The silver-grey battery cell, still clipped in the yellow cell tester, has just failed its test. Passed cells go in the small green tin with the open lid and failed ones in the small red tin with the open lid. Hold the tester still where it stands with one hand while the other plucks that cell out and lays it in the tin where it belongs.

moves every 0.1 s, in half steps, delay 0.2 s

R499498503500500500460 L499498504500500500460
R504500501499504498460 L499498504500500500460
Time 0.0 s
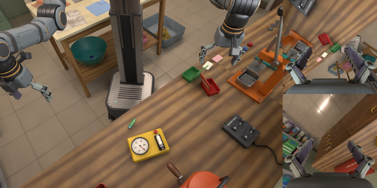C555 R404627342500600500599500490106e411595420 L572618374500600500401500510106e588590448

R513500500496510495460 L499498504500500500460
R524502496494520489500
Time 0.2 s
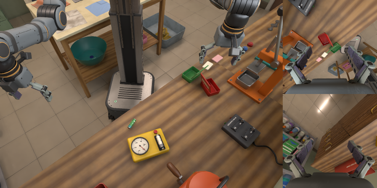C555 R404627342500600500599500490106e411595420 L572618374500600500401500510106e588590448

R536502494493530485460 L499498504500500500460
R544504492494536481460 L497496505500500500460
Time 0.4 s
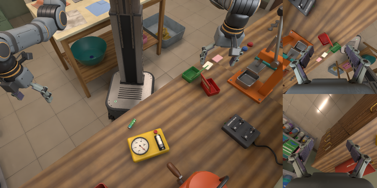C555 R405627342501600499599499487094e411595420 L572618374500600500401500510092e588590448

R549504490492540477460 L497496505500500500460
R551504489492540477460 L497496503500500500460
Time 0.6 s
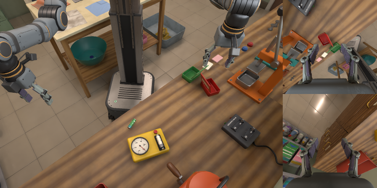C555 R408628341505600497597494478067e412596420 L572618374500600500401500510066e588590448

R551504489494542477460 L499498503500500500461
R551504489496540474470
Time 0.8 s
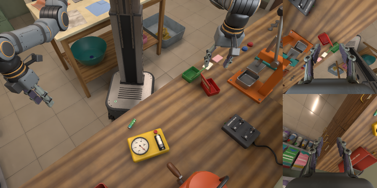C555 R412628340511599494594488467037e412597420 L572618374500600501401500510055e588590448

R551504487496540474500 L499498504
R551504487497540473500
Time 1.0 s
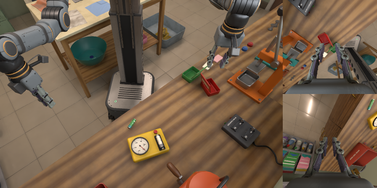C555 R417629339516598491588481457008e413598421 L572618374500600501401500510028e588591448

R551504489497540473500
R551504489499540473500
